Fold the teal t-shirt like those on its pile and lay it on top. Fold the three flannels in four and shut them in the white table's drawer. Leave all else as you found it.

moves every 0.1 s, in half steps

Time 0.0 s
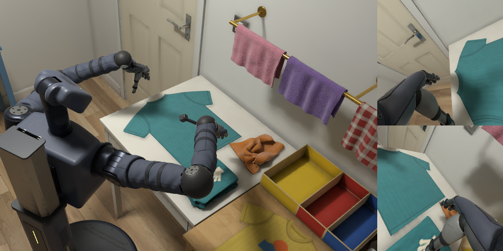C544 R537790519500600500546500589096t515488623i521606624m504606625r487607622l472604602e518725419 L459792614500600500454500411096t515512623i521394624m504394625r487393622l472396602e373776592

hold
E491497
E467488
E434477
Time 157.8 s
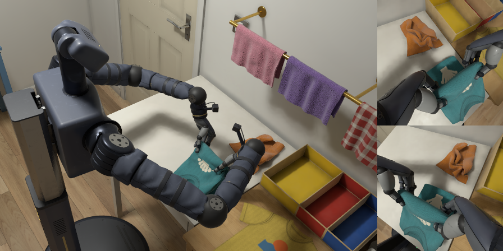C544 R546795489425566493550563559008t516536624i521559626m504558625r487555622l472555609e530743408 L528795513468566432427437473005t516468625i521448626m504448626r488453622l472451609e457757582

R520524509493500508500 L519522511493500508500
R517524510493500508500 L517524510493500508500
R516522509494500510500 L515522511495500509500
R514520508495500509500 L513522510495500509500
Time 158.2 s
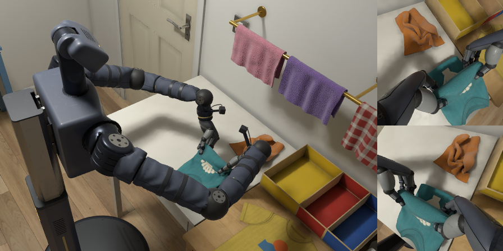C544 R549799491422561490546568557008t516536624i521559625m504558625r487555622l472554609e532746416 L532799515464561430431432476005t516468625i521448626m504448626r488453622l472451609e459758578

R512520507493500508500 L512522507495498509500
R512522507493500508500 L510520506495500509500
R510520506493500508500 L509520508493500508500
R509520505493500508500 L510520506493500508500
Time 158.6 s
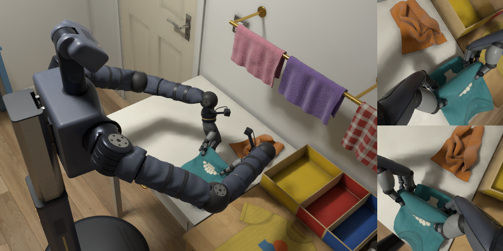C544 R552804492417555487541574553008t516536624i521559625m504558625r487554622l472554609e533748423 L534804517460555427436426479005t516468625i521448626m504448626r488453622l472451609e461759574

R508520502493500508500 L507520504495500509500
R505518503496500507500 L505516503495500509500
R503510502497500505500 L501510503
L499504502
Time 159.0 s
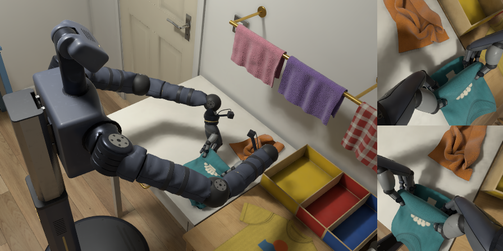C544 R553807493414550485537578550008t516536624i521559625m504558625r487554622l472554609e533749429 L536807517457550425440422482005t516468625i521448626m504448626r488453622l472451609e463759571

Rt500513495i500491497m500496499
Rt500508497i500494498m500498499
Rt500507498i500495498
Rm500498499
R498500499m500498500
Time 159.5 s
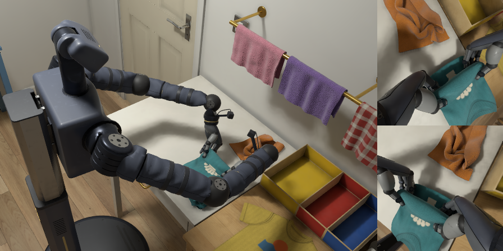C544 R553807493414550485537578550009t516535624i521560625m504558625r487554622l472554609e533749429 L535807518457550425440422482005t516468625i521448626m504448626r488453622l472451609e463759571

hold
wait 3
R501498498t499506498i500496499m500499499r500500499l500501500 L500498500t501479493i499512496m500506497r500499500l500499501
R501496498t499500499i500501500m500504500r500506500l499507500 L500496500t500489496i500501499m500498498r499491501l498492501
R500496500t499492500i500507500m500510500r501508499l499511500 L500496500t500501499i500489500m500488500r499484501l499485501
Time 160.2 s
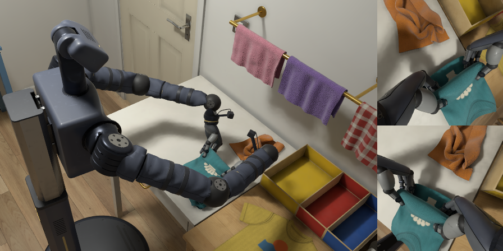C544 R553807493414550485537578550011t516534624i521560626m504559625r487556622l472557609e533749429 L536807518457550425440422482007t515469625i522448626m504446626r487450622l471448610e463759571

R500496500t499490500i500509500m500511500r500511500l500513500 L500496500t500506499i499483500m500488499r500482500l500484500
R500496500t499490500i500508499m500510500r500510500l500509500 L500496500t499508499i499490497m500487499
Ri500504500m500508500r500509500l501507500 L502498501t499507499i499489497m500493499r500491500l501493499
R502498501t500498500r500510500 L502498501499498502500t500502500i500496499m500497500r500493500l501496499
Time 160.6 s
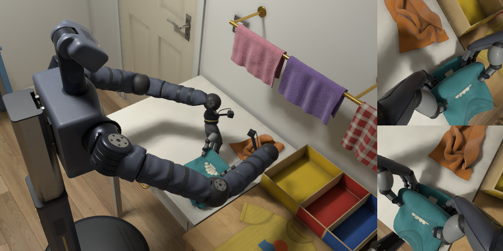C544 R553806493415550485537578550032t515523624i521570625m504570625r488567621l472570609e533749429 L536806518457550425440422482029t515475624i521432624m504431625r487434621l472432609e463759571

Li500499501r500494500l501497500
Rm500500501r500506500 Lt500495500i500500501r500502500l501502500
R501500503t500504500i500498500r500497500l500496500 L502500501t501491499i500502500m500501500
R504500505501500498500t501509499i499496499m500498500r500495501 L505500503501500498500r500505500l500503500
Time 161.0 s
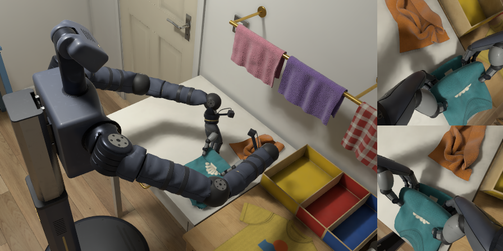C544 R553806493415550485537578550033t515524624i521570626m504572626r488572621l472571609e533749429 L536806518458550424441422482026t515472624i521430625m504431625r487432621l473432609e463759571

R506500506502500497500t501513498i499494499m500497499r500495501 L507498504502500497500t500496500m500501500
R509498508502498497500t500505499i500497499m500498499r500496500l500498500 L509498508502500497500m500501500r500502500l500502500
R512498512502498497500t500499500i500499500m500499500r500497500l500498500 L514498513502500497500r500502500
R517500515502500497500i500499500r500497500l500498500 L519498516502498497500i500502500m500502500l500502500
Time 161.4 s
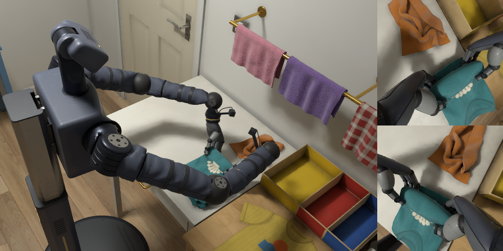C544 R555806495416552485538577552022t516531623i521566625m504570625r488566622l472567609e534748431 L538806519459552425439423481021t515468624i521431625m504432625r487436621l473434609e464758570

R519500516504500498500 L520500517502498497500r500502500
R520500517504498498500 L522500518502500497500
R522498518502500497500t500499500i500501500 L519500518502500497500l500501500
R521498519502500497500 L519500516502500497500t500501500r500501500
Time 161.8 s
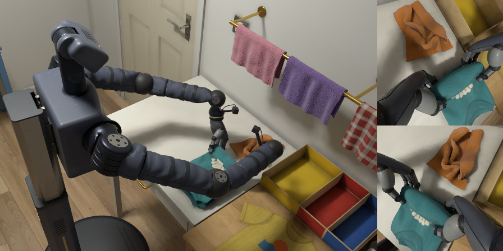C544 R560806498417554486540575553024t516529623i521566625m504569625r488564622l472566609e534748437 L543806523461554425437425479020t515468624i521432625m504434625r487437621l472435609e466755568

R518500517502498497500 L519500516502498497500e512480495
R517500515502498497500t500499501 L515498514502498497500e509478501
R516498512503500495500 L510498510505498496500e504486505
R513492510509500489500 L505492507509498489500
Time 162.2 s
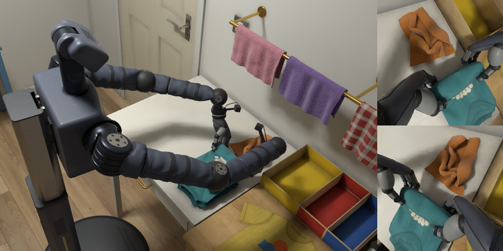C544 R564806502419556486541573555026t515528624i521567625m504570625r488564622l472566609e534747443 L546806526463556426435427477021t515469624i521433625m504434625r487438621l472436609e468752568

R512486507513498482500l500499500 L499486509513498482500
R512476503514496480500r500499500e505486456 L492476514516496481500
R513466501517496480500 L487468518516496481500
R514460499517496480500 L485460521515496479500
